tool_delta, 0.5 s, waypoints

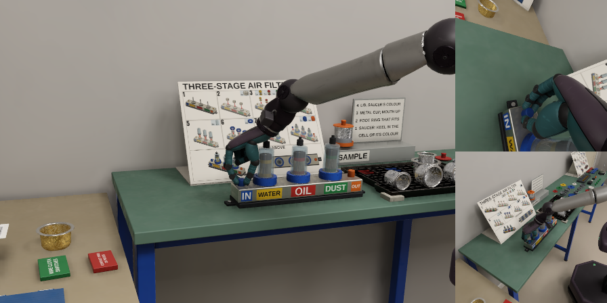R 38 347 1168, -1 100 0, -93 -1 38, 8, tips 15 33 124, 24 56 124, 6 57 125, -10 43 56, -22 42 51. Base. Camera 409, 0 23 97, 100 -2 0

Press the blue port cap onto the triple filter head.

R500500495501500499492t502524490i498490496m500489494r500500500l500500500 B500501500
